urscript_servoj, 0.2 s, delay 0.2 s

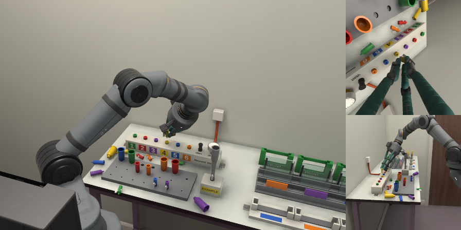R joints -45 86 45 75 21 78 -100, 634 -48 939, 42 45 -79, -37 88 31, 15. Torso joints 701. Base. Camera -390 -394 1641, 82 27 -50, 32 -95 2
servoj([-0.7788, 1.4934, 0.7803, 1.3154, 0.3640, 1.3534, -1.7488])
rq_move(225)
set_torso([0.701])
set_base([0.000, 0.000, 0.0000])

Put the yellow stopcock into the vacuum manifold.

servoj([-0.7816, 1.4974, 0.7870, 1.3173, 0.3728, 1.3451, -1.7546])
rq_move(255)
